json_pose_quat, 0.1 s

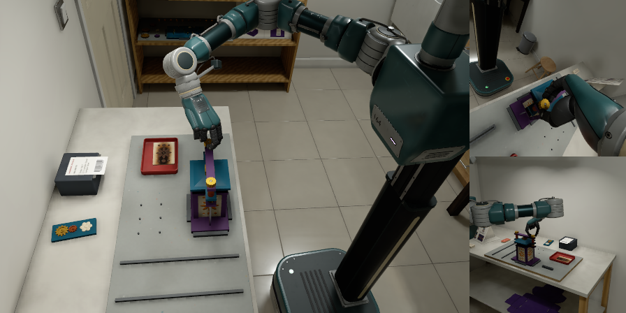R 497 -167 235, -1 1 -100, -43 90 2, 22, tips 16 27 123, 24 66 125, 6 63 124, -10 43 56, -22 42 50. Base. Camera 609 552 916, -18 -68 -71, -98 20 6
{"arm": {"position": [0.497, -0.167, 0.235], "rotation": [0.006, 0.222, -0.975, -0.006], "gripper": 0.022, "thumb": [0.016, 0.027, 0.123], "index": [0.024, 0.066, 0.125], "middle": [0.006, 0.063, 0.124], "ring": [-0.010, 0.043, 0.056], "little": [-0.022, 0.042, 0.050]}, "base": [0.000, 0.000, 0.000]}

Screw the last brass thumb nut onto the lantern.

{"arm": {"position": [0.498, -0.167, 0.235], "rotation": [0.004, 0.467, -0.884, -0.003], "gripper": 0.020, "thumb": [0.015, 0.030, 0.123], "middle": [0.005, 0.062, 0.124], "ring": [-0.010, 0.043, 0.055]}}
